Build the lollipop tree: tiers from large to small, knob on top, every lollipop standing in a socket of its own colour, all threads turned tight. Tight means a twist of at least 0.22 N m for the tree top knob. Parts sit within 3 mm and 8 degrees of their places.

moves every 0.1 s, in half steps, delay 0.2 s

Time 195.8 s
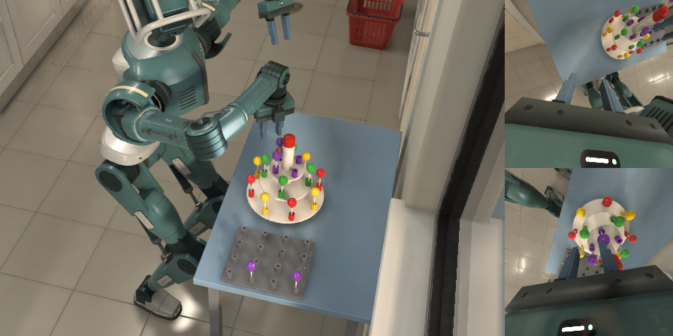C547 R513832598498600499594502535041e472774534 L527807677518591462428485432044e506797761

R415514440500542500500
R435524421500544500500e403520442
R460534406499544501500
R482540400499544501500
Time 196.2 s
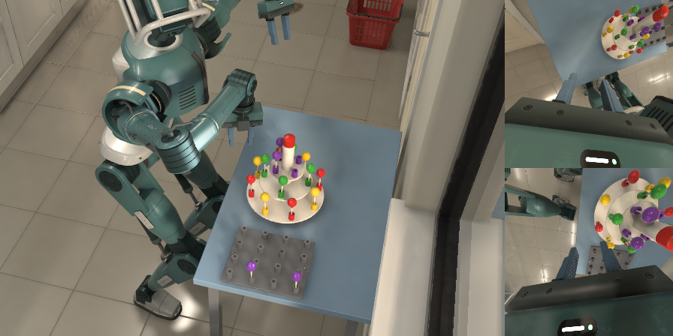C547 R493834587498600499600502505041e453776521 L527807677518591462428485432044e506797761

R501540401499544501500
R513542399499546501500
R521542399497544500500
R526544401497542500500e461526490
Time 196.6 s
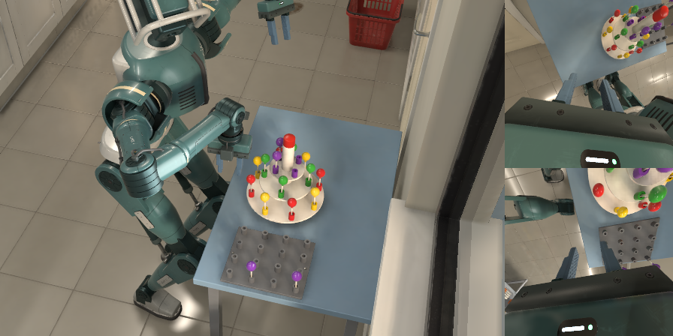C547 R490842566498600500596502471041e436786512 L527807677518591462428485432044e506797760

R530544402497542500500
R533542402499542499500
R533544402499542499500
R530544402499540499500
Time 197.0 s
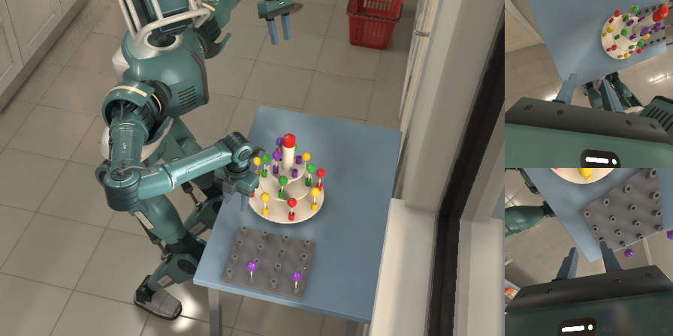C547 R495852544497600499581502442041e429792511 L527807677518591462428485432044e506797761

R529542411499534499500
R526538422499528499500
R521532437499522499500
R515528457499516499500
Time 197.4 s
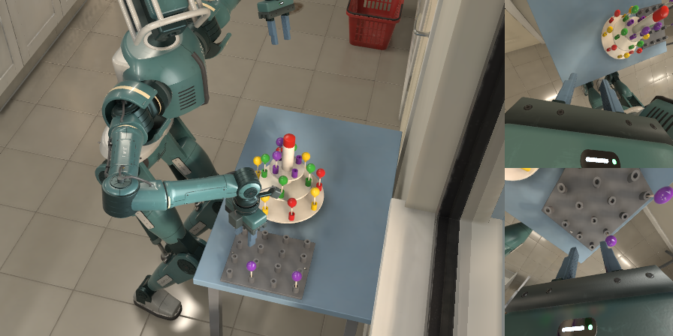C547 R501861524497600500562501421041e429796510 L527807677518591462428486432044e506797761

R510532475497512500500
R505542490e511504500
R501544499500502500500e508504500
R501536501
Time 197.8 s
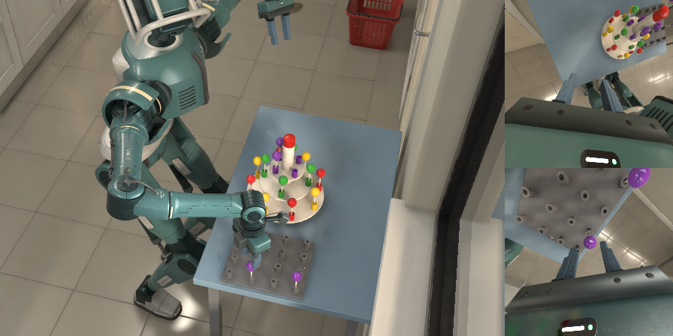C547 R503869516497600499552500415041e432797510 L527807677518591462428486432044e506797761

R500524500
hold
hold
hold
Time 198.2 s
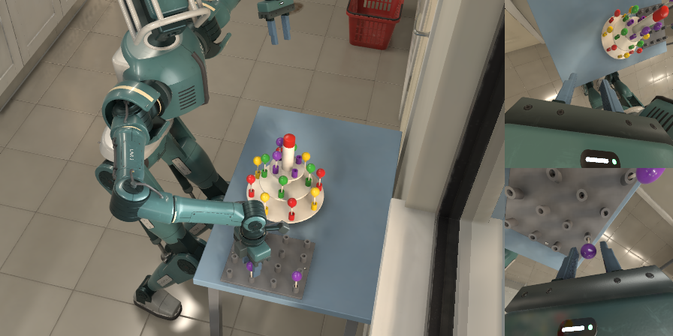C547 R503876516497600499552501415041e433799510 L527807677518591462428486432044e506797761

R501500501500500500460
hold
R500500500
hold
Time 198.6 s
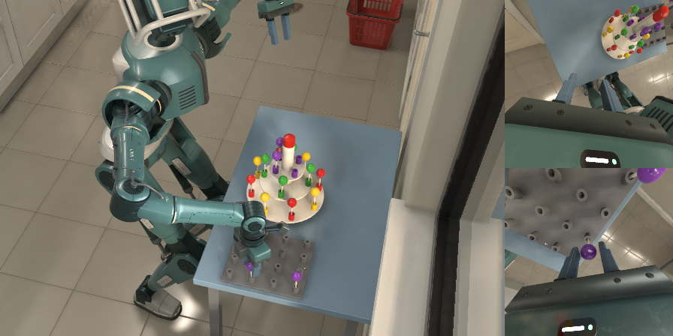C547 R504876516497600499552500415028e433799510 L527807677518591462428485432044e506797761

hold
hold
R500490500
R500470500
R500456500
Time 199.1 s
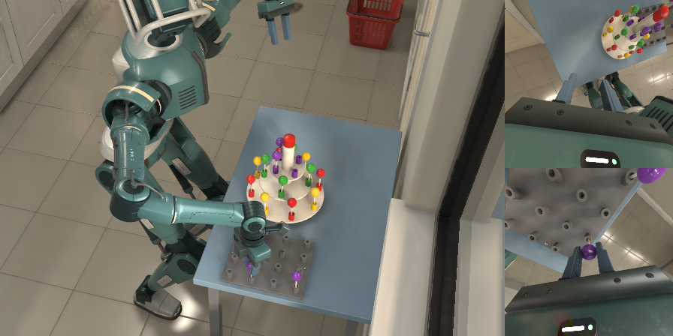C547 R504875516498600499552501415026e433798510 L527807677518591462428485432044e506797761

R501454501
R512454513
R528452531
R543448547
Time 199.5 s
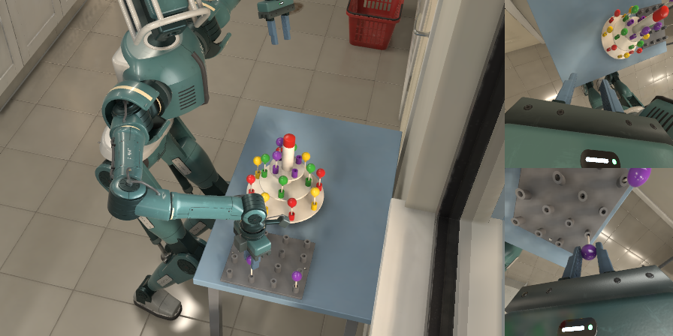C547 R504866516498600499552500414026e432796510 L527807677518591462428486432044e506797761

R553444557e557466515
R558442561
R558442563
R558444563
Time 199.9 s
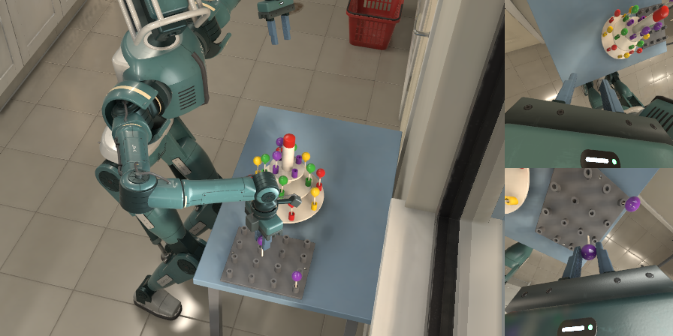C547 R514854527497600499552500414026e444789513 L527807677518591462428486432044e506797760

R561444563
R558446563
R558446566
R557446568
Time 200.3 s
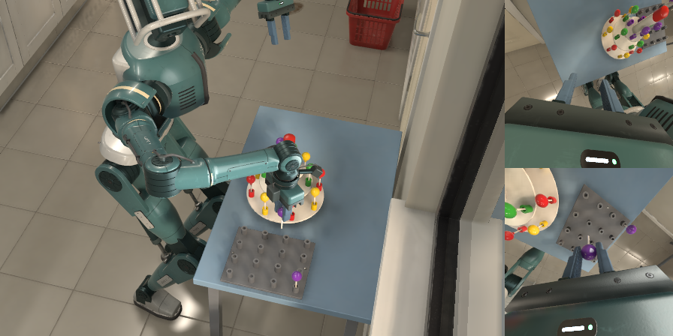C547 R527842540498600498552500414026e458783520 L527807677518591462428486432044e506797760

R554448570e559468552
R552450574e556468558
R548452578
R537460585
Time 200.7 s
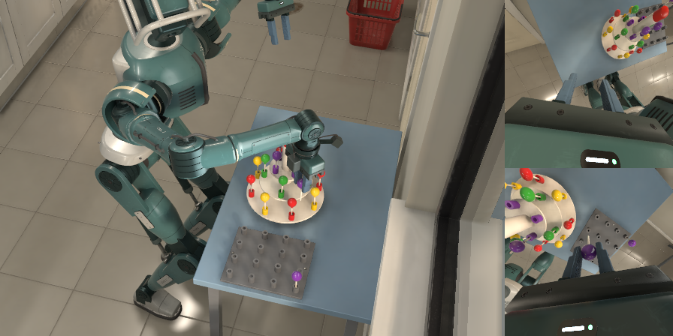C547 R540830555498600498551500414026e472777532 L527807677518591462428486432044e506797760

R526468590
R509482592
R487500596
R471518589
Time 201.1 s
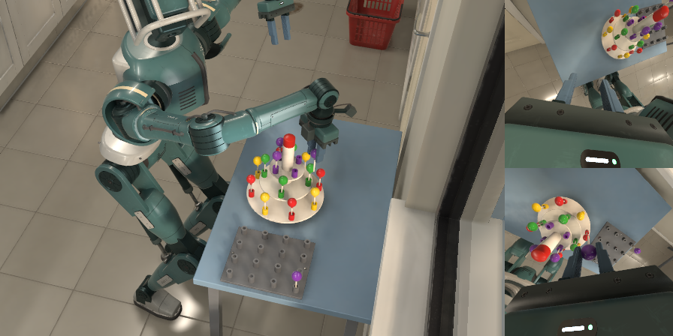C547 R547822575498600498551499414026e481773544 L527807677518591462428486432044e506797760

R464532582
R469542567
R478550544
R488550522
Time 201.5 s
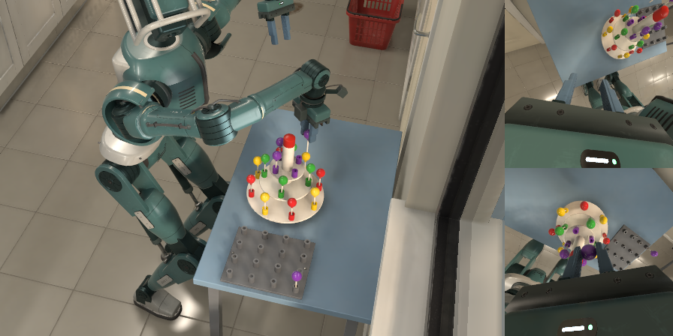C547 R541827594499600497551498414026e484773548 L527807677518591462428486432044e506797760

R495536507e504508499
R499522501
hold
hold
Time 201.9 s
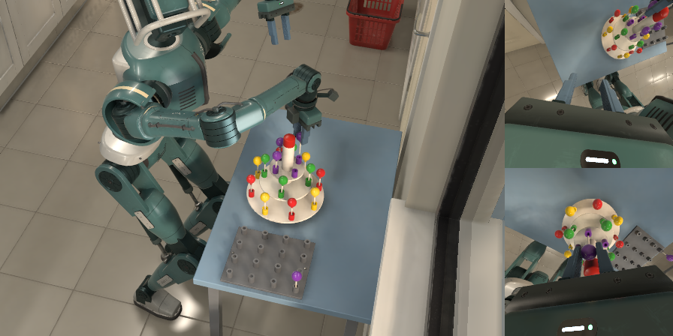C547 R539836598499600498551499414026e485775548 L527807677518591462428486432044e506797760

hold
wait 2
R501500499
hold
hold
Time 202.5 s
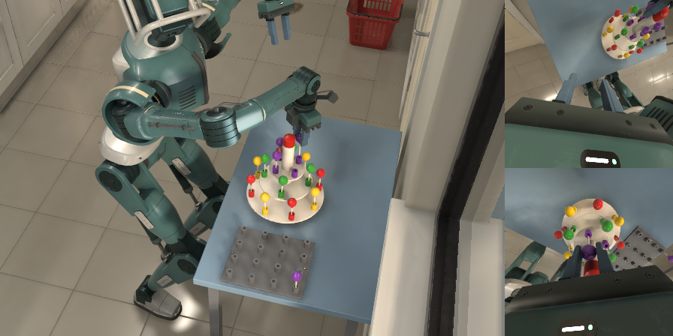C547 R539836598499600498552499414026e485775548 L527807677518591462428485432044e506797761

hold
R503504500498500507500
R506508503497500511500
R504512504497500508500
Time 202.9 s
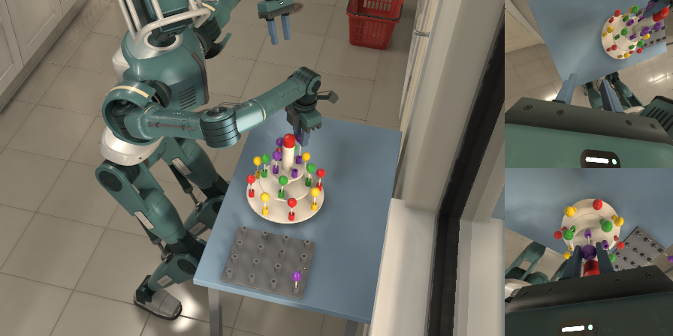C547 R539837598497600497552499414026e486776548 L527807677518591462428486432044e506797760

R501516501
R499520499
R500524500
R500522500
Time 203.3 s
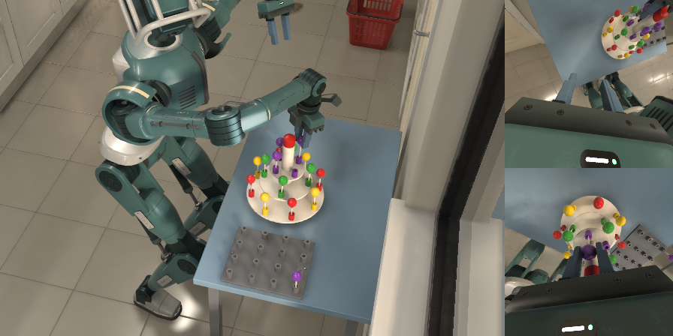C547 R540840598493600496552500414026e488778550 L527807677518591462428486432044e506797760

R500518500
hold
R500504500
hold
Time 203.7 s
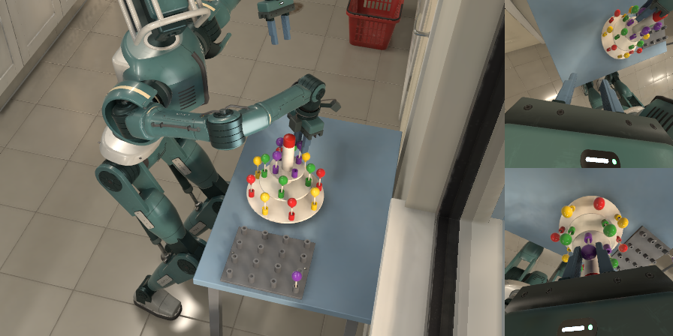C547 R540844598493600496552500414026e488779550 L527807677518591462428486432044e506797760

hold
R500502500501500501510
hold
R500502500500500500500
hold
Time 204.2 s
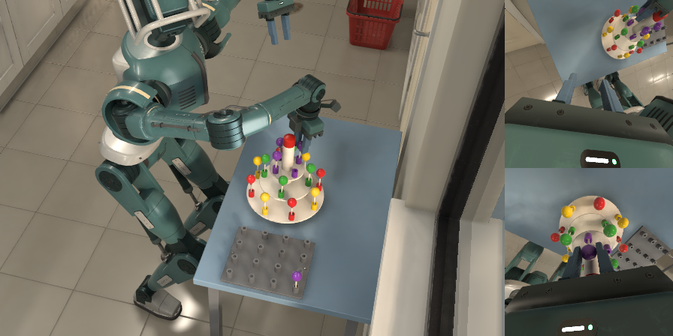C547 R540844598493600496552501414036e488780550 L527807677518591462428485432044e506797761

R501488499
R501468499
R501456499500502500500
R501454499500506500500
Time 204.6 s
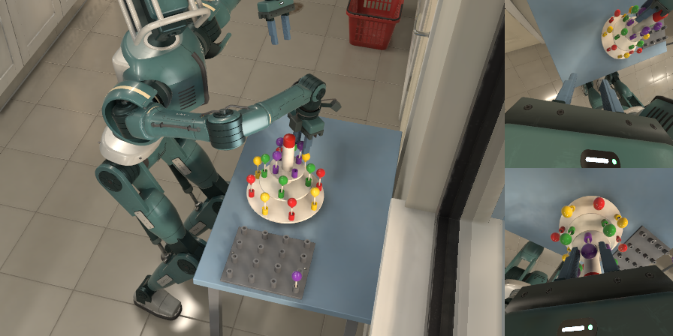C547 R540841598493600496552500414036e488778550 L527807677518591462429485432044e506797761

R509464483500512500500
R520482457499518499500
R531496431499526499505
R539506413499536499500
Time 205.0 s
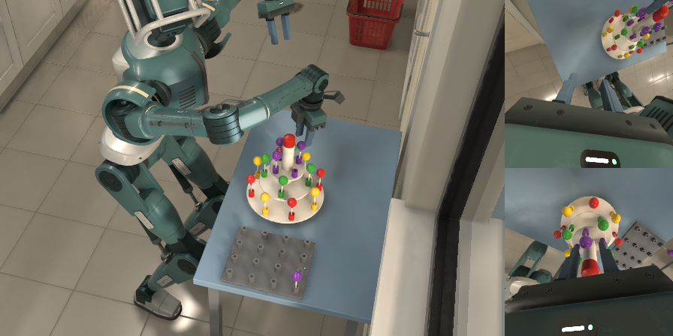C547 R542834594493600496544500410036e486775550 L527807677518591462428485432044e506797761

R545512404497542497500
R545516401497544497500
R538520403499546499500
R530524397497548497500
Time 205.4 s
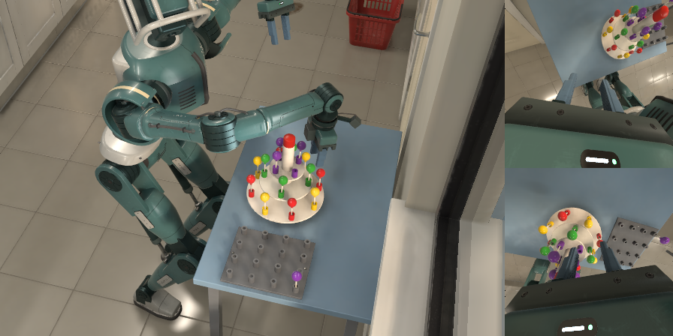C547 R551836573494600497515498401041e485779546 L527807677518591462428486432044e506797761

R517528397497548497500e490514480
R504532398497550497500
R490536400497550497500
R479542403499548496500
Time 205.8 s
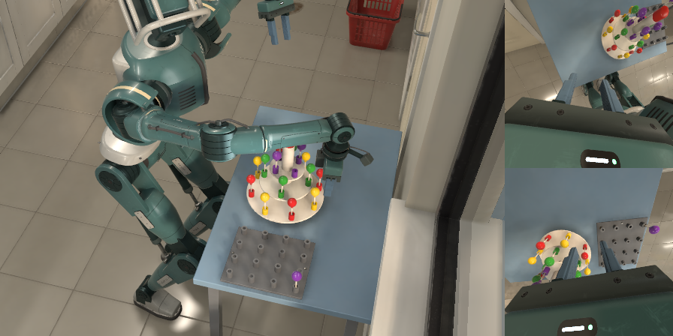C547 R555842551495600497477496403041e484783541 L527807677518591462428485432044e506797760

R467544408500548497500
R457546412499548499500
R453546416499546499500
R450546416499544499500
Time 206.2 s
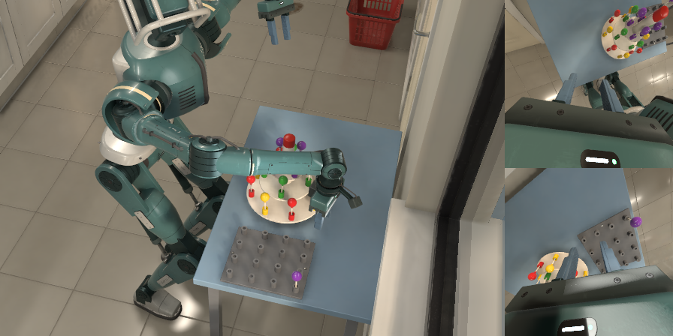C547 R548851530496600498443496418041e475787531 L527807677518591462428485432044e506797760

R451546423500540497500
R456542434500534497500
R466538445500528500500
R476532459500520500500
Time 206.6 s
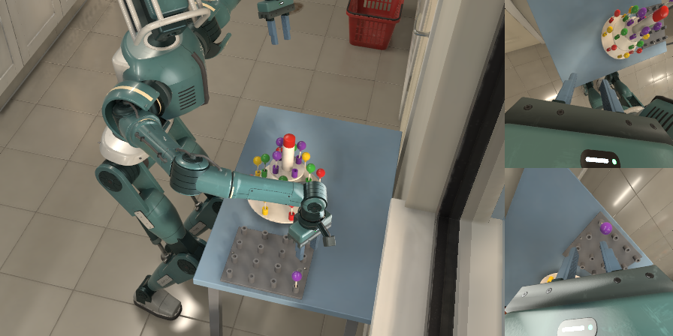C547 R537861513498600499421497439041e465791522 L527807677518591462428485432044e506797760

R485534475500514500500e493506495
R492544491500508500500e504514499
R500544500
R501538501
